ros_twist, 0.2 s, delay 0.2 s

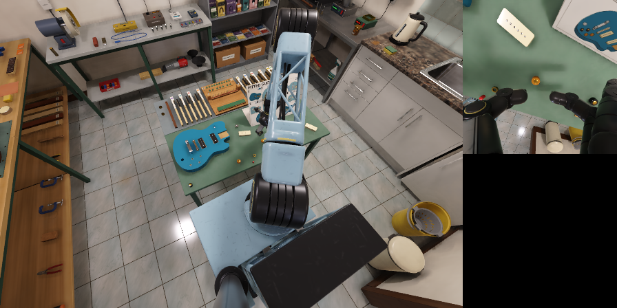R 556 -387 106, 0 -1 -100, 27 -96 1, 38, tips 0 -34 158, 30 123 159, 0 27 160, -30 125 157. Camera -1 172 1118, 43 -23 -87, -48 -88 0

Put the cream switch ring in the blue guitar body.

twist: {linear: {x: -0.118, y: -0.255, z: -0.043}, angular: {x: 0.00, y: 0.01, z: 1.52}}
gripper: {position: 0.036}
thumb: {thumb_x: 0.000, thumb_y: 0.000, thumb_z: 0.000}
index: {index_x: 0.000, index_y: 0.000, index_z: 0.000}
middle: {middle_x: 0.000, middle_y: 0.000, middle_z: 0.000}
ring: {ring_x: 0.000, ring_y: 0.000, ring_z: 0.000}
